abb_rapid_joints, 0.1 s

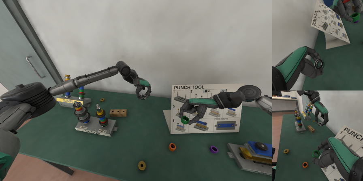R joints 50 61 -46 108 107 -67 -7, 419 -140 195, -38 33 -87, 64 77 1, 14, tips 16 26 124, 15 66 126, 6 45 63, -10 43 56, -22 41 51. L joints 79 44 -74 97 80 -60 1, 537 79 196, 0 1 -100, -64 77 0, 34, tips 14 -21 124, 24 -69 125, 5 -70 125, -10 -43 56, -22 -42 51. Torso joints 305. Base. Head 13 33. Camera 116 19 556, 78 19 -60, 23 -97 -2
T_ROB_R: MoveAbsJ [50.0,60.7,-45.9,107.5,106.6,-67.5,-6.7], vmax, fine, tool0;
T_ROB_R: g_MoveTo 14.3;
T_ROB_R: Set_thumb [15.8,25.9,124.3];
T_ROB_R: Set_index [15.4,65.6,125.5];
T_ROB_R: Set_middle [6.3,44.6,62.9];
T_ROB_R: Set_ring [-10.1,43.2,55.9];
T_ROB_R: Set_little [-21.8,41.3,51.3];
T_ROB_L: MoveAbsJ [79.4,44.3,-74.3,97.4,79.7,-59.8,0.9], vmax, fine, tool0;
T_ROB_L: g_MoveTo 33.7;
T_ROB_L: Set_thumb [14.4,-20.7,124.3];
T_ROB_L: Set_index [23.6,-69.2,125.3];
T_ROB_L: Set_middle [5.4,-69.6,125.2];
T_ROB_L: Set_ring [-9.9,-43.1,55.7];
T_ROB_L: Set_little [-21.8,-41.6,50.9];
Set_torso [305.4];
Set_base [0.0,0.0,0.0];
Set_head [13.2,33.1];

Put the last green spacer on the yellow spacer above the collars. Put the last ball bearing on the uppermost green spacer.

T_ROB_R: MoveAbsJ [50.1,60.6,-46.0,107.7,106.4,-67.5,-6.5], vmax, fine, tool0;
T_ROB_R: g_MoveTo 0.0;
T_ROB_R: Set_thumb [17.6,48.9,117.4];
T_ROB_R: Set_index [18.7,44.1,118.3];
T_ROB_R: Set_middle [6.3,44.7,62.8];
T_ROB_R: Set_ring [-10.2,43.5,55.6];
T_ROB_R: Set_little [-21.2,40.5,51.4];
T_ROB_L: MoveAbsJ [79.4,44.5,-74.3,97.5,79.9,-59.8,0.8], vmax, fine, tool0;
T_ROB_L: g_MoveTo 19.2;
T_ROB_L: Set_thumb [15.2,-44.7,118.3];
T_ROB_L: Set_index [22.0,-57.5,122.3];
T_ROB_L: Set_middle [5.4,-58.0,121.3];
T_ROB_L: Set_ring [-10.0,-43.4,55.6];
T_ROB_L: Set_little [-21.4,-41.6,50.8];
Set_base [-5.2,42.3,0.0];
